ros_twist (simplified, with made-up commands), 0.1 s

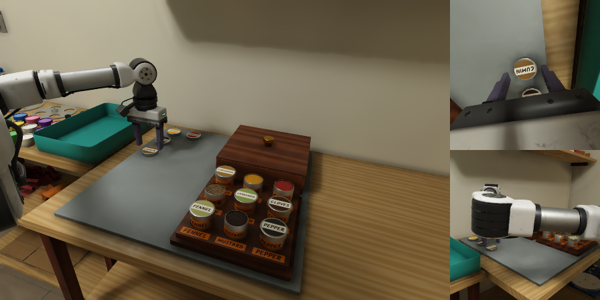R 742 85 907, -1 0 -100, -1 100 0, 65. Base. Camera 104 -367 1302, 84 26 -48, 32 -94 5

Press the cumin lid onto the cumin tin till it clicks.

twist: {linear: {x: 0.000, y: 0.000, z: 0.000}, angular: {x: 0.00, y: 0.00, z: 0.00}}
gripper: {position: 0.065}
cmd_vel: {linear: {x: 0.000, y: 0.000}, angular: {z: 0.00}}
